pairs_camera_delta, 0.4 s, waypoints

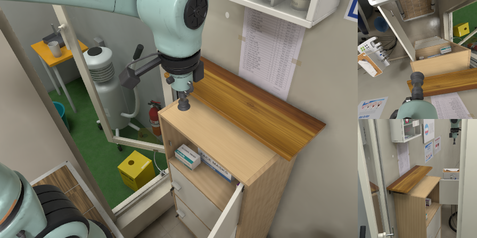R 10 -24 534, 8 70 71, -65 -51 57, 40. Camera 996, -8 -70 -71

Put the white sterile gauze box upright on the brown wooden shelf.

position x=+32 y=+52 z=+109 rotation rx=+7.8 ry=+13.9 rz=+16.9
